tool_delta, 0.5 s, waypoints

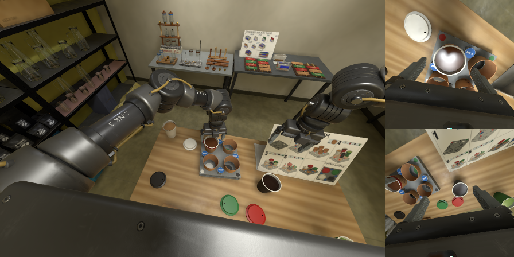R 387 467 271, 0 100 0, 93 0 -36, 106. L 113 629 406, 0 100 0, 100 0 7, 108. Base. Camera 778, 0 80 61, 100 0 0

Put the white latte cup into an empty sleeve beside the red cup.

R500500500 L500500497500500500500 B500500499
